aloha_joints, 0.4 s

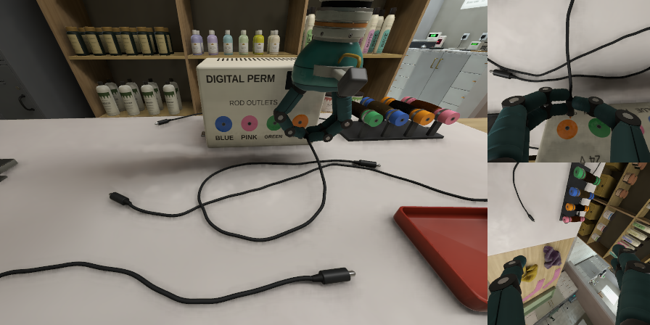R joints 1 125 22 132 -105 58 -139, 452 -339 280, 70 -15 -70, 67 49 56, 126, tips 0 -75 146, 12 74 147, -12 74 147. L joints 88 20 -67 76 72 -93 -9, 492 -41 48, 9 4 -100, -15 99 2, 3, tips 0 12 129, 12 -7 129, -12 -8 131. Torso joints 475. Base. Head 11 35. Camera 194 16 194, 80 15 -58, 19 -98 0
[1.529, 0.345, -1.163, 1.333, 1.252, -1.623, -0.164, 0.02, 0.000, 0.012, 0.129, 0.012, -0.007, 0.129, -0.012, -0.008, 0.131, 0.010, 2.181, 0.383, 2.303, -1.824, 1.006, -2.418, 1.00, 0.000, -0.075, 0.146, 0.012, 0.074, 0.147, -0.012, 0.074, 0.147, 0.475, 0.000, 0.000, 0.000, 0.188, 0.619]

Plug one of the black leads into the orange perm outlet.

[1.536, 0.333, -1.157, 1.290, 1.259, -1.621, -0.185, 0.00, 0.000, -0.002, 0.119, 0.012, 0.003, 0.123, -0.012, 0.006, 0.122, 0.010, 2.181, 0.383, 2.303, -1.824, 1.006, -2.418, 1.00, 0.000, -0.075, 0.146, 0.012, 0.074, 0.147, -0.012, 0.074, 0.147, 0.475, 0.000, 0.000, 0.000, 0.188, 0.618]
